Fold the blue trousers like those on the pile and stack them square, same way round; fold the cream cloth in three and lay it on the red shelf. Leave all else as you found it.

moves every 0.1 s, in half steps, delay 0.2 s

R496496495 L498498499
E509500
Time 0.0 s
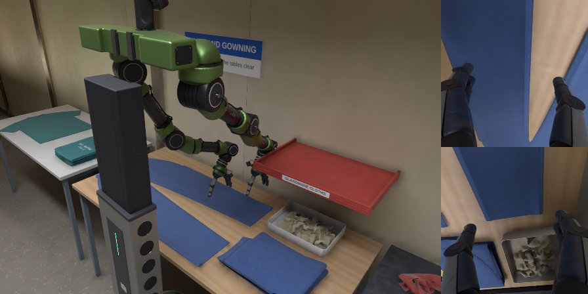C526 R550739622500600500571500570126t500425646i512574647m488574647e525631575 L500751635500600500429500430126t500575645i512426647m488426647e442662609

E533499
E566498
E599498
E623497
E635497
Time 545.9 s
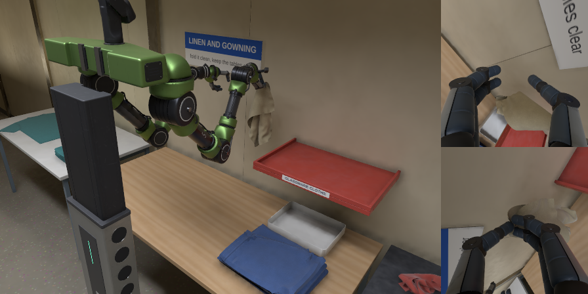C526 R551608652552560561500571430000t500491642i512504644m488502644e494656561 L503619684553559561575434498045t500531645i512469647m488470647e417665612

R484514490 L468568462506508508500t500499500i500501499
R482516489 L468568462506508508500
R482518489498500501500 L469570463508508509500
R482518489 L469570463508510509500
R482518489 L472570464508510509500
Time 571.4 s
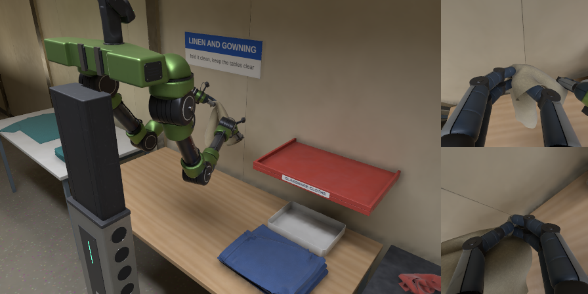C526 R526685667546571553534541415000t500491642i512504644m488502644e475673544 L492642687563549560556525421000t500508646i512493647m488496647e407668617

R464514501501492489500 L525454489504502502500t500469481
R464516501501492489500 L525456489504502502500
R464512501502494490500 L524458488504502502500
R466510500502494490500 L521462487504502502500
R473508499 L517466489
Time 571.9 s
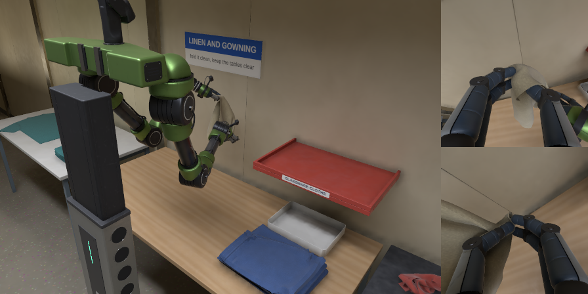C526 R519689668549567556541539418000t500491642i512504644m488502644e472675541 L498633685563548561555528421000t500507646i512494647m488496647e413664620

R477508498500496494500 L513474491503502500500
L508484494
L503490495
hold
hold
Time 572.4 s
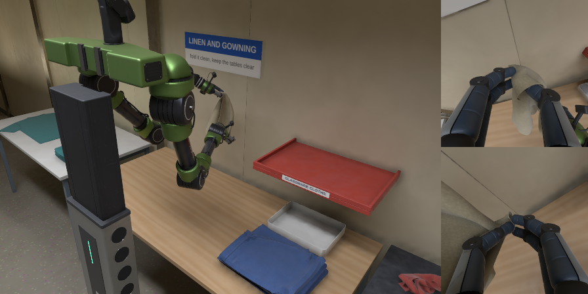C526 R515689668550564558544538419000t500491642i512504644m488502644e470675540 L500629684563547561554530421000t500507646i512494647m488496647e416661621

hold
hold
hold
hold
R500502497
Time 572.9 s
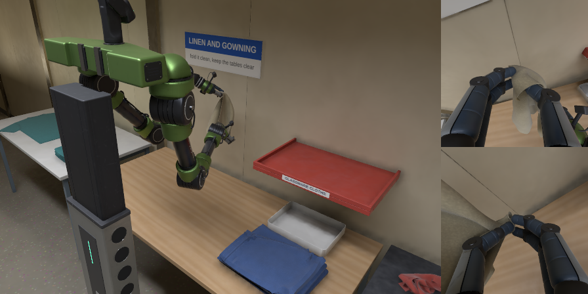C526 R515689668550564558545538419000t500491642i512504644m488502644e470675540 L500629684563547561554530421000t500507646i512494647m488496647e417661621

hold
hold
hold
hold
hold
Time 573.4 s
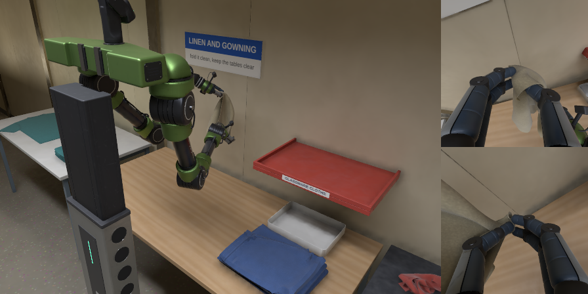C526 R515689669550564558545538419000t500491642i512504644m488502644e470675540 L500629684563547561554530421000t500507646i512494647m488496647e417661621

hold
hold
R499498498500500500500
hold
hold
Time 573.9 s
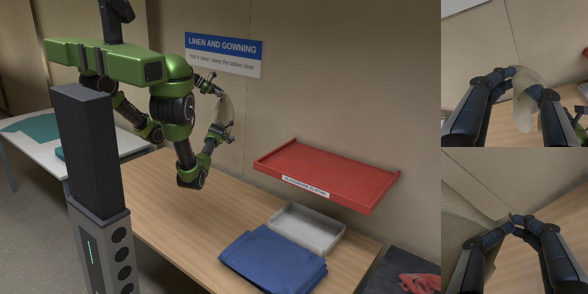C526 R515689669550564558545539419000t500491642i512504644m488502644e470675540 L500629684563547561554530421000t500507646i512494647m488496647e417661621

R500500497
hold
Rt500515492i500489494m500489494
Rt500500499i500504499m500506500
Rt500484503i500521502m500523502
Rt500478504i500525503m500524503
Rt500479503i500522502m500524502
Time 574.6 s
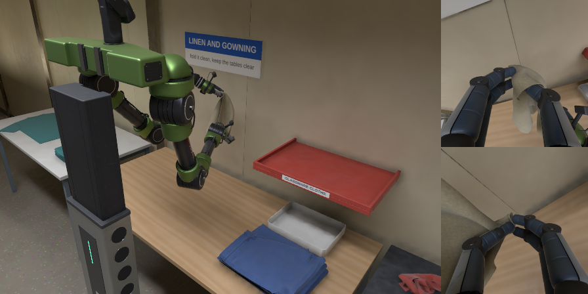C526 R515689669550564558545539419004t500488642i512509644m488508644e470675540 L500629684563547561554530421000t500507646i512494647m488496647e417661621

Rt500490501i500511501m500512501
Ri500504500
Rm500501500
hold
hold
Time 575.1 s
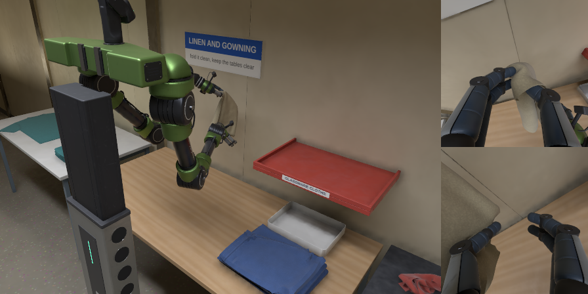C526 R515689669550564558545538419044t500469645i512530647m488530647e470675540 L500629684564547561554530421000t500507646i512494647m488496647e416661621

hold
hold
R499498496
R498496494
R495496488499498498500
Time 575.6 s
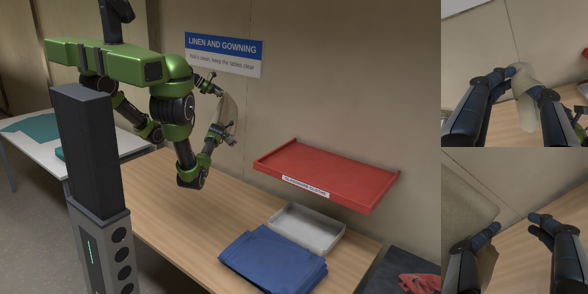C526 R515689669550564558545538419044t500469645i512530647m488530647e470675540 L500629684563547561554530421000t500507646i512494647m488496647e416661621

R491492484498496494500
R488492476498494491500
R488494471498494488500
R490496467498492488500
R491496465499492490500
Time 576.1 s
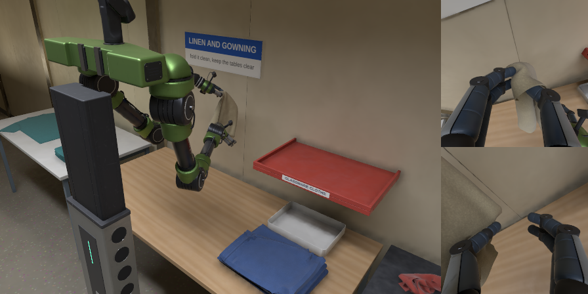C526 R513688665551563559548535420044t500469645i512530647m488530647e469677537 L500629684563547561554530421000t500507646i512494647m488496647e416661621

R493496464499494490500
R491498465499494490500
R493498467499494490500
R493496467498494491500
R491498465498494491500
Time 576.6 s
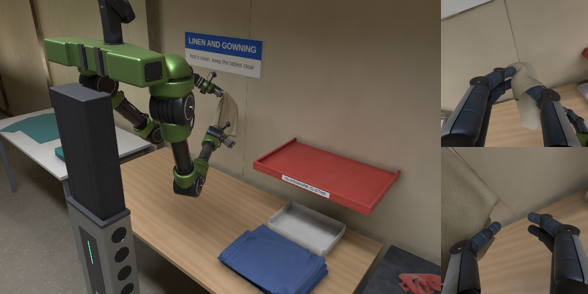C526 R512688659552560561555531422044t500469645i512530647m488530647e467679530 L500629684563547561554530421000t500507646i512494647m488496647e416661621

R491498465499494490500
R490500464499494490500
R491500465500494487500
R490502467500494487500
R490502467500494487500
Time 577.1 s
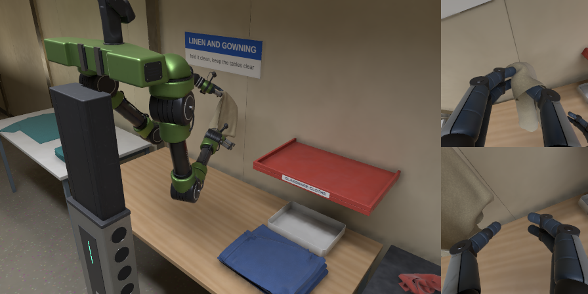C526 R510688652554556563560526425044t500469645i512530647m488530647e466681523 L500629684563547561554530421000t500507646i512494647m488496647e416661621

R490504467501494489500
R490504467501494489500
R490506467500496487500
R490504467500496487500
R488506468499496490500
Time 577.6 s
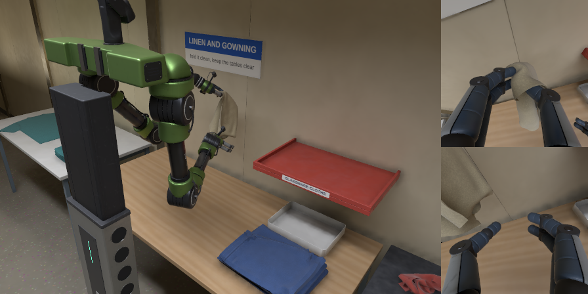C526 R509689645556552565565521427044t500469645i512530647m488530647e463682515 L500629684563547561554530421000t500507646i512494647m488496647e416661621

R490506469499494490500
R492506475
R493504480499496493500
R495502485
hold
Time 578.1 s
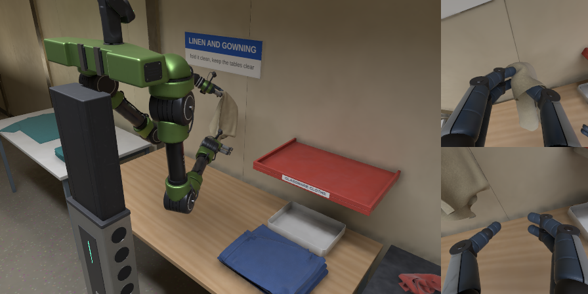C526 R507690640557548566569516429044t500469645i512530647m488530647e461683509 L500629684563547561554530421000t500507646i512494647m488496647e417661621

hold
hold
hold
hold
hold
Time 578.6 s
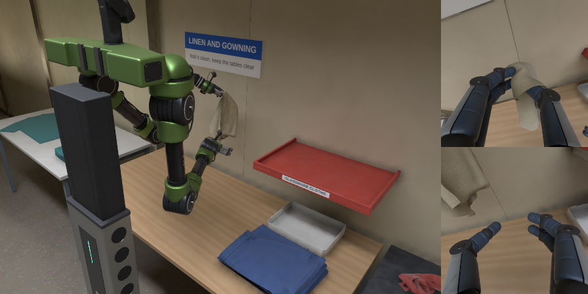C526 R507690639557548567569515430044t500469645i512530647m488530647e461683508 L500629684563547561554530421000t500507646i512494647m488496647e417661621

hold
hold
hold
R499498498502500499500
hold
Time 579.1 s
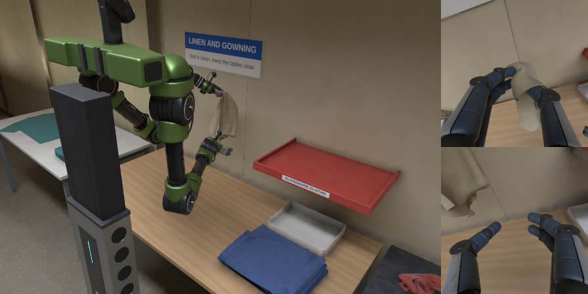C526 R507690639557548567569515430044t500469645i512530647m488530647e461683508 L500629684563547561554530421000t500507646i512494647m488496647e417661621

hold
hold
hold
hold
hold
hold
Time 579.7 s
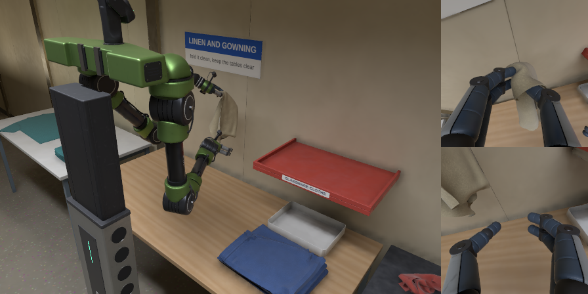C526 R507690639558547567569515430044t500469645i512530647m488530647e461683508 L500629684563547561554530421000t500507646i512494647m488496647e417661621

hold
R497496500500494500500
R494490502500488500500
R492482506502480499500
R491476511502474499500
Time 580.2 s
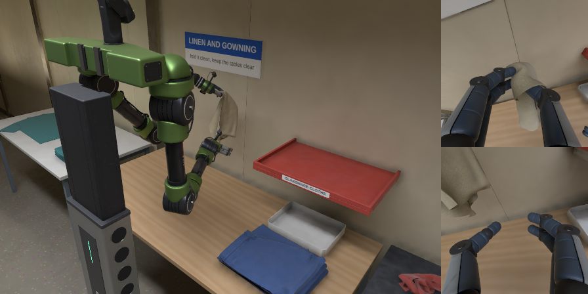C526 R506690639556547568571515431044t500469645i512530647m488530647e461683508 L500629684563547561554530421000t500507646i512494647m488496647e417661621

R489472512503468497500
R486468514503462497500
R487464516503460497500
R487464516503458497500
R486464517503458497500
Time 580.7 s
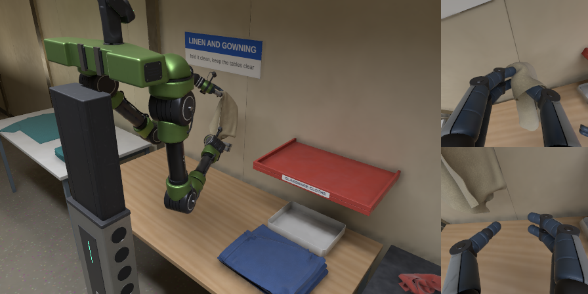C526 R504685643540545580585514450044t500469645i512530647m488530647e463682512 L500629684563547561554530421000t500507646i512494647m488496647e417661621

R486466517503458497500
R486464517503460497500
R487464516503460497500
R487464516503460497500
R487464516503458497500
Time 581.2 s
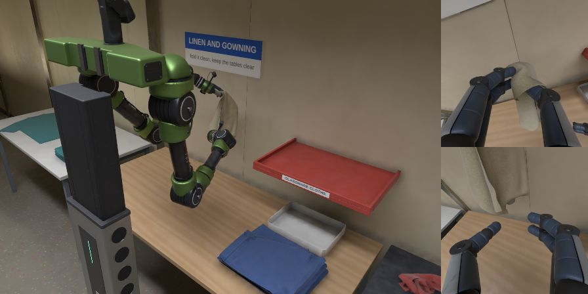C526 R500677647515543589596513477044t500469645i512530647m488530647e469681520 L500629684563547561554530421000t500507646i512494647m488496647e417661621

R487466516502462499500
R489470515502464499500
R491474511502472499500
R492480506502478499500
R494488502502486499500
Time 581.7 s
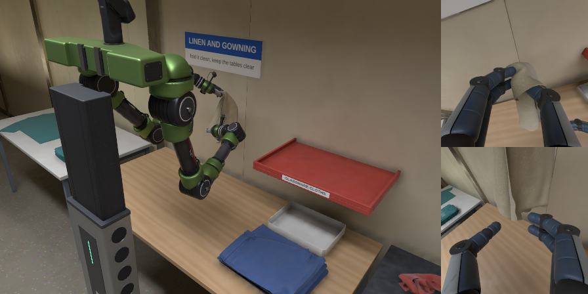C526 R498671651492541591599512503044t500469645i512530647m488530647e476678531 L501629684563547561554530421000t500507646i512494647m488496647e416661621

hold
R497498500
hold
R499498498
L499498498
hold
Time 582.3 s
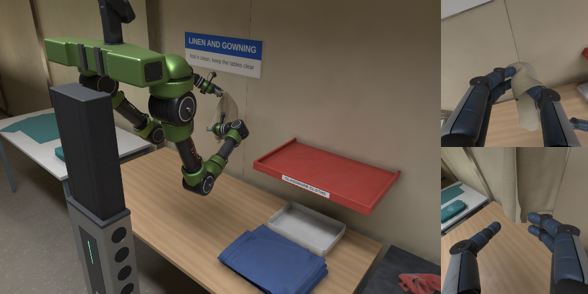C526 R497670651486541590599512510044t500469645i512530647m488530647e478677533 L500629684563547561554530421000t500507646i512494647m488496647e416661621

R499498498
R498500501
R498502507
R498504513
R497506515
R496506517
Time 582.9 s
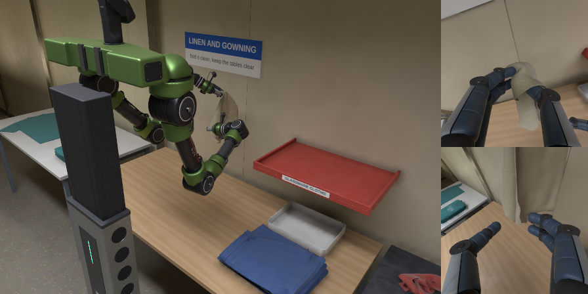C526 R497670652486541590599512510044t500469645i512530647m488530647e478676534 L500629684563547561554530421000t500507646i512494647m488496647e417661621

R496508517
R497508518
R497508518
R497508518
R497508518
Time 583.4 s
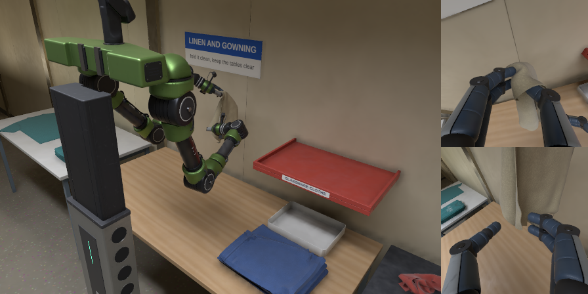C526 R497672657486541590599512510044t500469645i512530647m488530647e479675536 L500629684563547561554530421000t500507646i512494647m488496647e417661621

R497508518
R497508518
R499508517
R499506514
R498504510
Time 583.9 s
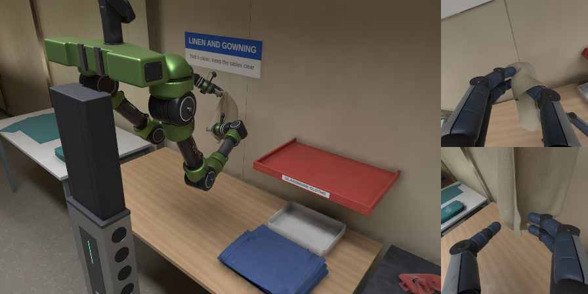C526 R496674661486541590599512510044t500469645i512530647m488530647e479674539 L500629684563547561554530421000t500507646i512494647m488496647e416661621

R498502507
hold
hold
hold
hold
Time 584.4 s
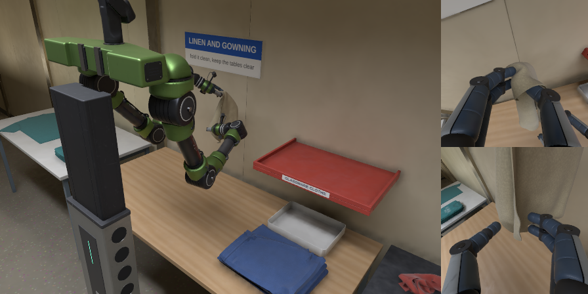C526 R496675663486541590599512510044t500469645i512530647m488530647e480674540 L500629684563547561554530421000t500507646i512494647m488496647e416661621

Rt500504500i500496500m500496500
Rt500505500i500495500m500495500
Ri500495500m500495500
Rt500505500i500495500m500495500
Rt500505500i500495500m500495500
Ri500495500m500495500
Rt500504500i500495500m500495500
Rt500504500i500495500m500495500
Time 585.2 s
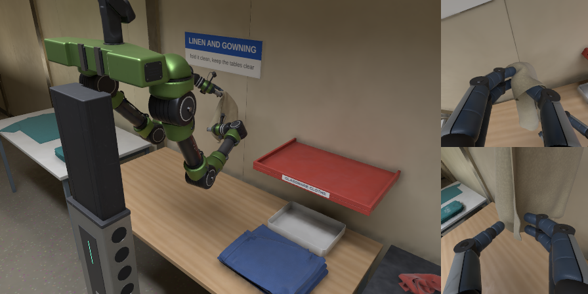C526 R496675663486541590599512510028t500477645i512522647m488522647e480674540 L500629684563547561554530421000t500507646i512494647m488496647e416661621

Rt500504500i500495500m500495500
Rt500504500i500495500m500495500
Rt500504500i500495500m500495500
Rt500504500i500495500m500495500
Rt500504500i500495500m500495500
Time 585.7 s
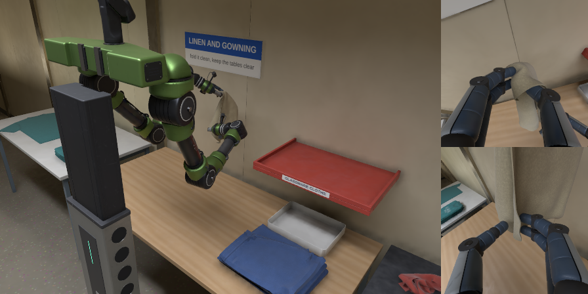C526 R496675663486541590599512510015t500482645i512515647m488515647e480674540 L500629684563547561554530421000t500507646i512494647m488496647e416661621

Rt500504500i500495500m500495500
Rt500504500i500495500m500495500
Rt500504500i500495500m500495500
Rt500504500i500494500m500495500
Rt500504500i500494500m500494500
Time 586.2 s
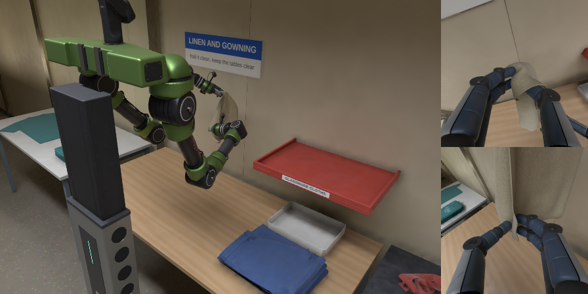C526 R496675663486541590599512510002t500488645i512508647m488508647e480674540 L500629684563547561554530421000t500507646i512494647m488496647e416661621

Rt500505500i500494499m500494499
Rt500505500m500495499
Rt500502499i500497499m500497499
Rt500513494i500488495m500488495
Rt500523487i500480490m500480490
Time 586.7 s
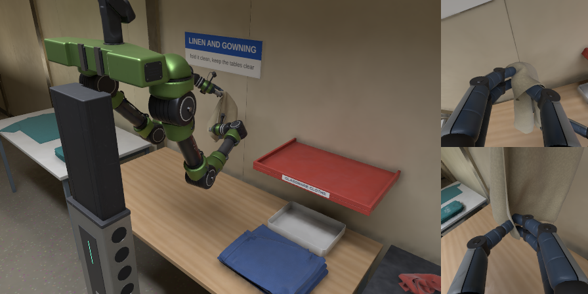C526 R496675663486541590599512510000t500491647i512504648m488504648e480674540 L500629684563547561554530421000t500507646i512494647m488496647e416661621

Rt500529482i500475486m500476486
hold
hold
hold
hold
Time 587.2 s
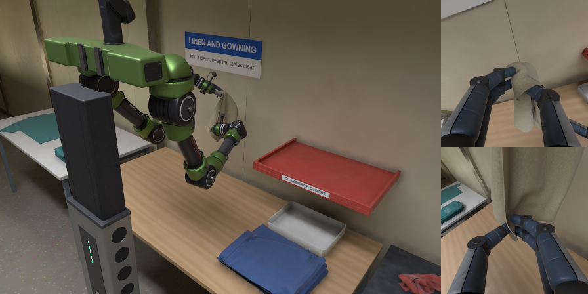C526 R496675663486541590599512510000t500492645i512501647m488502647e480674540 L500629684563547561554530421000t500507646i512494647m488496647e416661621

hold
hold
hold
hold
hold
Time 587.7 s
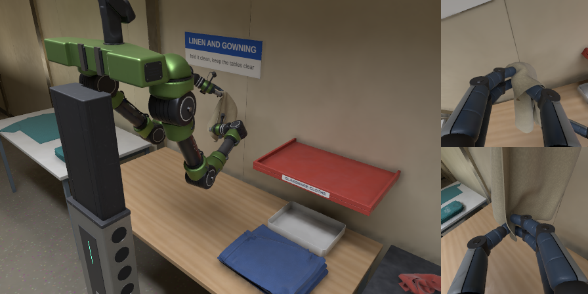C526 R496675663486541590599512510000t500492645i512501647m488502647e480674540 L500629684563547561554530421000t500507646i512494647m488496647e416661621

hold
hold
hold
hold
hold
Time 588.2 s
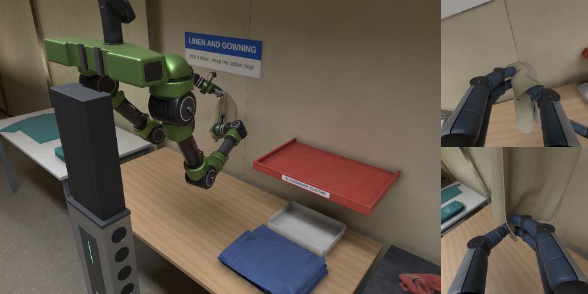C526 R496675663486541590599512510000t500492645i512501647m488502647e480674540 L500629684563547561554530421000t500507646i512494647m488496647e416661621

hold
hold
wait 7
R502498493500502500500 L496500498
R508498488500504497500 L492502499
R516496481500508494500 L487506503
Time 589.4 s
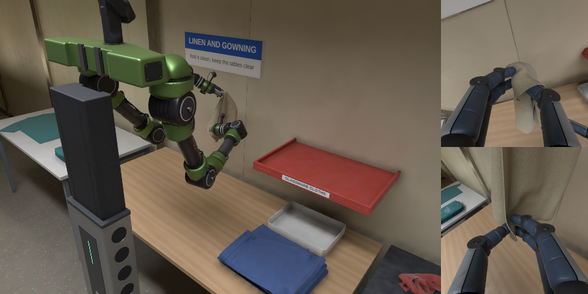C526 R496675663487541590599512509000t500492645i512501647m488502647e480674540 L500629684563547561554530421000t500507646i512494647m488496647e416661621

R520494478499510493500 L483510504503502500500
R524490472501512492500 L478514505
R529488470499512490500 L477516507503504500500
R531488468501514489500 L474518506503504500500
R534486469500514487500 L474518506503504500500
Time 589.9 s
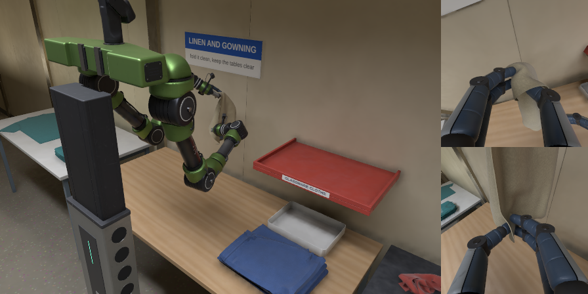C526 R501674658495541591600507503000t500493645i512501647m488502647e479675536 L497631685564547561553531421000t500507646i512494647m488496647e414663620

R534486471500516487500 L474520506504504499500
R534482471500518487500 L474522506
R533480474500518487500 L474524506504504499500
R532476476500520484500 L475526505504504499500
R532474478499520483500 L474530504506506500500
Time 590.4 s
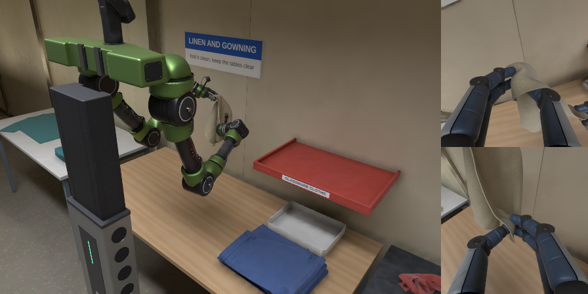C526 R509671653509542591600498491000t500493645i512501647m488502647e477677532 L492636687566545560551533420000t500507646i512494647m488496647e409666619

R530470483497518479500 L474534501506508500500
R528466487495516478500i500478487 L476534499507508502500
R526464491493512477500 L476534499507508502500
R526460496493510480500 L479532500507508502500
R526460499493510480500 L480532498505510503500
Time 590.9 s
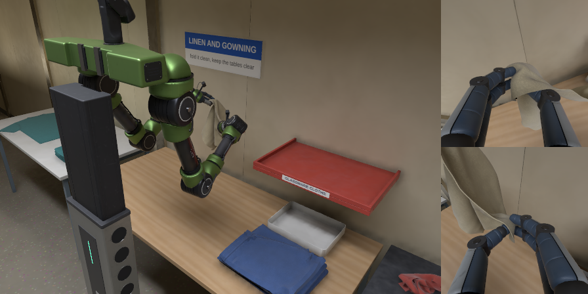C526 R515665649526541587596483480000t500493645i512501647m488502647e477677531 L487643688569543559547536419000t500507646i512494647m488496647e404670616

R523458502494508481500 L483530496505508503500
R521458503494508481500 L485528495505508503500
R518460506494508484500 L486526493507506502500
R515464505493506485500 L489522493507506502500
R512468505495506488500 L490518495
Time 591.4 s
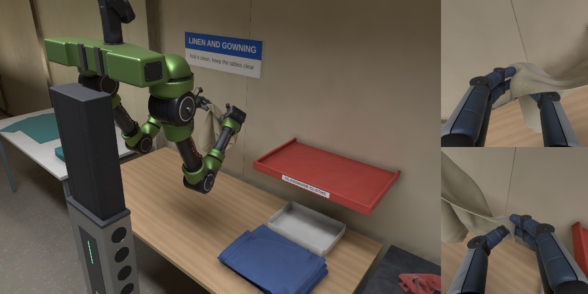C526 R521657650536541584592469475000t500493645i512501647m488502647e479675536 L484649688571541556541541418000t500507646i512494647m488496647e400672613

R508476504497504490500 L493512495504504502500
hold
R500492500 L497502497
hold
R499498498
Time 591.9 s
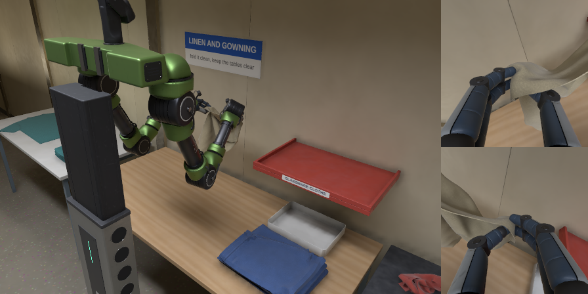C526 R523652651541541582589463473000t500493645i512501647m488502647e480674540 L483652688572541556538543418000t500507646i512494647m488496647e398673612

hold
hold
hold
hold
hold
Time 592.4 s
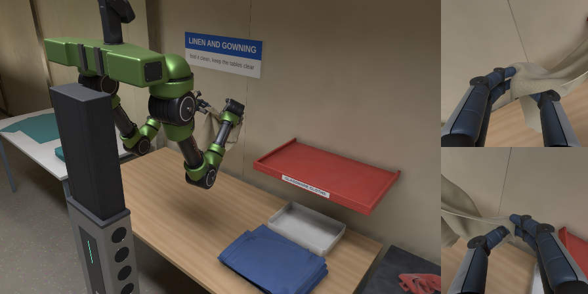C526 R523652652541541581589463473000t500493645i512501647m488502647e480673540 L483652688572541556538543418000t500507646i512494647m488496647e398673612

hold
hold
hold
hold
hold
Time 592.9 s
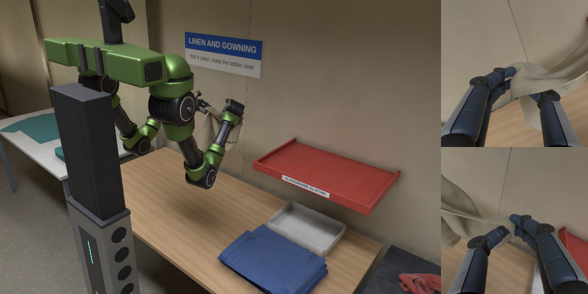C526 R523652652541541582589463473000t500493645i512501647m488502647e480673540 L483652688572541556538543418000t500507646i512494647m488496647e398673612

hold
hold
hold
hold
hold
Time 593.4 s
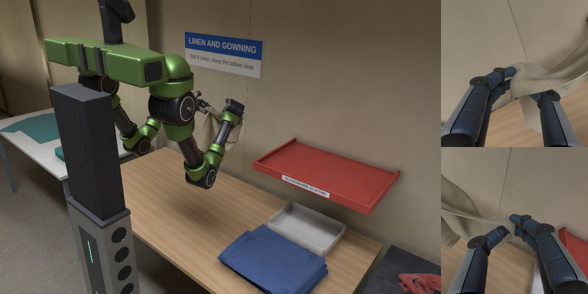C526 R523652652541541582589463473000t500493645i512501647m488502647e480673540 L483652688572541556538543418000t500507646i512494647m488496647e398673612

hold
hold
hold
hold
R499494498 L499504496499500498500
R500488500501502502500 L499512493496500495500
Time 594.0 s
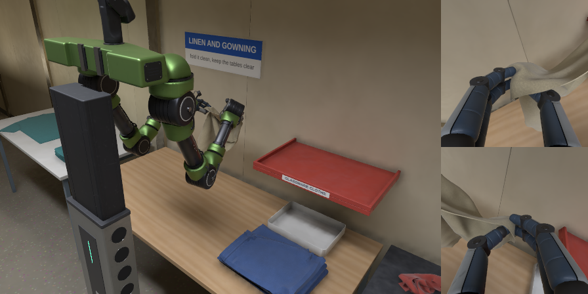C526 R523652652541541582589463473000t500493645i512501647m488502647e480673540 L483652688572541556538543418000t500507646i512494647m488496647e398673612

R500482503500504503500 L499522490495500494500
R501476504500504503500 L501530489491500492500
R501470507500504503500 L503536485489500491500
R501466510501506504500 L503542482488500489500
R501466510500506506500 L506544479487500488500
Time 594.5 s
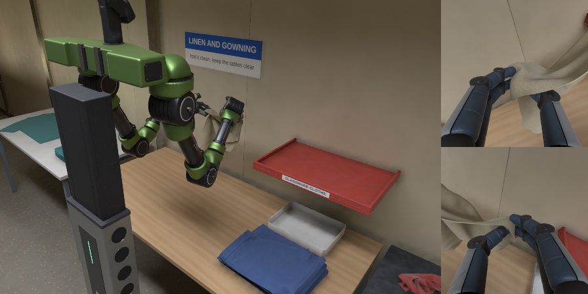C526 R523649653542541581589464472000t500493645i512501647m488502647e481672543 L483657686574540554540538417000t500507646i512494647m488496647e396675609

R499464511500508506500 L507544478486500486500
R499462511500508506500 L511540475486500486500
R496462514501508504500 L512540474486500486500
R497460515501508504500 L515538471486502486500
R496462517500508506500 L518534469486504486500
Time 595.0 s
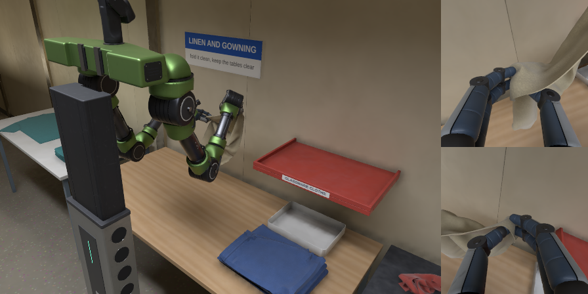C526 R523642656545543578589468467000t500493645i512501647m488502647e483669548 L485666682578539550543525413000t500507646i512494647m488496647e393677603

R496460517500508506500 L520532468487504488500
R493464516500506506500 L522528468485504489500
R493466516501506504500 L526524465487504490500
R493468516500506503500 L527522464487506490500
R493470516500506503500 L529520463489506491500
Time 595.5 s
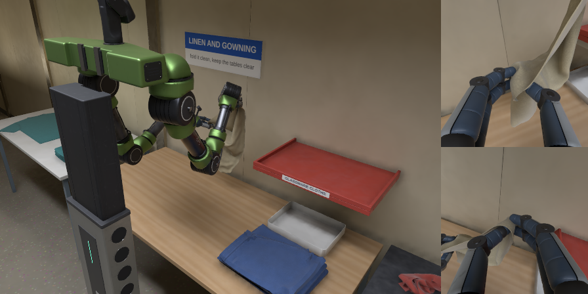C526 R522635660547545576588471463000t500493645i512501647m488502647e484665555 L490673676582537544543512410000t500507646i512494647m488496647e391679599

R492470515500506503500 L530516464489504491500
R492474515500506503500 L528514465491504492500
R490476513500506503500 L525510468492504494500
R491480511 L521508472493504495500
R494486508 L516504479493502495500
